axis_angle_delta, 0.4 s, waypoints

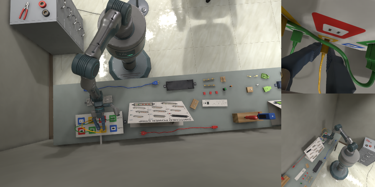R 705 -222 84, 92 1 -39, -1 100 2, 20. Base. Camera 652 56 1307, -14 2 -99, 11 99 1

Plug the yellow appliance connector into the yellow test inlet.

position: -0.4 -0.1 -0.3; rotation: -0.04 0.81 -0.58 0.4; gripper: 1.0
base: 0.0 0.0 0.0
